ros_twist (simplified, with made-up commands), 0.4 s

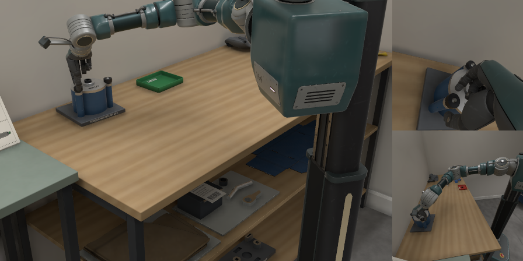R 483 -587 129, -1 -1 -100, 12 -99 1, 25, tips 15 18 124, 15 74 125, 7 44 74, -10 40 66, -21 39 59. Base. Camera 513 960 731, -23 -86 -45, -97 26 1

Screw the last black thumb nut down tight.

twist: {linear: {x: -0.011, y: -0.007, z: -0.025}, angular: {x: 0.02, y: -0.01, z: 0.47}}
gripper: {position: 0.019}
thumb: {thumb_x: 0.000, thumb_y: 0.003, thumb_z: 0.001}
index: {index_x: 0.000, index_y: -0.003, index_z: 0.001}
middle: {middle_x: -0.002, middle_y: 0.000, middle_z: 0.001}
ring: {ring_x: 0.000, ring_y: 0.002, ring_z: 0.001}
little: {little_x: 0.002, little_y: -0.003, little_z: 0.000}
cmd_vel: {linear: {x: 0.000, y: 0.000}, angular: {z: 0.000}}
